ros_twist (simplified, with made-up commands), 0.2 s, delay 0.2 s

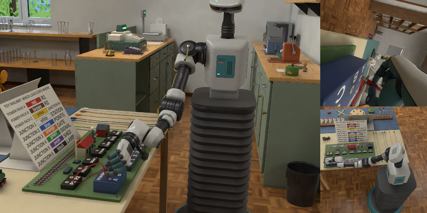R 751 -392 846, 50 -74 -45, 83 56 0, 1, tips 19 35 106, 19 56 107, 7 45 62, -10 43 56, -22 42 51. Base. Camera 1901 2 1416, -95 -16 -26, -18 98 2

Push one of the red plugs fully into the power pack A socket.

twist: {linear: {x: -0.001, y: 0.000, z: 0.011}, angular: {x: 0.00, y: 0.00, z: 0.00}}
gripper: {position: 0.000}
thumb: {thumb_x: 0.005, thumb_y: 0.011, thumb_z: -0.008}
index: {index_x: 0.005, index_y: -0.012, index_z: -0.008}
middle: {middle_x: 0.000, middle_y: 0.000, middle_z: 0.000}
ring: {ring_x: 0.000, ring_y: 0.000, ring_z: 0.000}
little: {little_x: 0.000, little_y: 0.000, little_z: 0.000}
cmd_vel: {linear: {x: 0.000, y: 0.000}, angular: {z: 0.00}}
